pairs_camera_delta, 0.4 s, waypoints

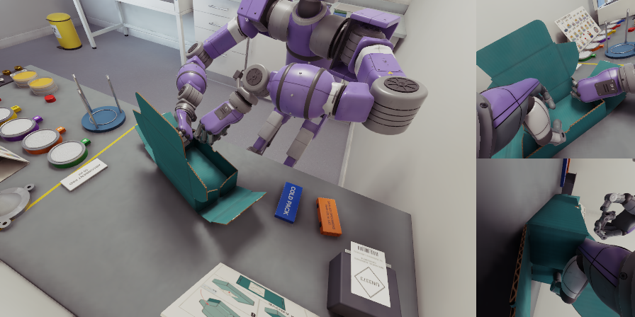R -232 -26 711, -69 71 -18, 66 50 -57, 0, tips 16 37 106, 19 51 108, 6 45 63, -10 43 56. L -82 -55 660, -22 59 78, 82 -33 48, 15, tips 17 -25 107, 18 -65 108, 6 -45 72, -10 -40 64. Base. Camera 1378, 8 -67 -74

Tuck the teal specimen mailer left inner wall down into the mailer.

R: position x=-1 y=+3 z=+3 rotation rx=-0.3 ry=-0.3 rz=+0.4 thumb thumb_x=+7 thumb_y=+22 thumb_z=-15 index index_x=+5 index_y=-18 index_z=-16 middle middle_x=+0 middle_y=+0 middle_z=+1 ring ring_x=+0 ring_y=+0 ring_z=+0 | L: position x=+25 y=+24 z=-60 rotation rx=-4.5 ry=+4.6 rz=+11.7 grip=+14 thumb thumb_x=-2 thumb_y=+11 thumb_z=+3 index index_x=-1 index_y=-10 index_z=-1 middle middle_x=+0 middle_y=+1 middle_z=+2 ring ring_x=+0 ring_y=+0 ring_z=+2 | base forward=+0 left=+0 turn_left=+0.0
